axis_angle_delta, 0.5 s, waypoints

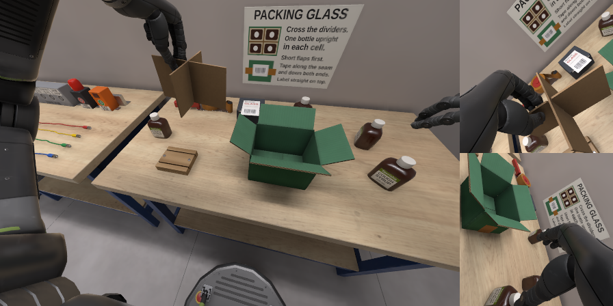R 424 -317 251, 34 -2 -94, 59 78 20, 96, tips 15 -12 123, 21 106 124, 4 106 125, -13 107 122, -28 104 102. L 487 226 331, 12 4 -99, -99 13 -11, 0, tips 14 -40 124, 23 -53 126, 5 -53 125, -10 -41 57, -21 -40 52. Base. Head 13 40. Camera 150 19 451, 64 18 -75, 23 -97 -4

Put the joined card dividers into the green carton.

right position: 0.0 0.0 0.0; rotation: 0.40 -0.90 0.20 0.1
left position: 0.6 -12.0 -0.3; rotation: 0.03 -0.66 -0.75 5.7; thumb: 0.3 -1.8 -0.7; index: -0.1 1.0 -0.5; middle: 0.0 0.8 -0.4; ring: -0.1 -0.1 -0.1; little: 0.0 -0.1 -0.1
base: 0.0 0.0 0.0
head: -0.1 0.0
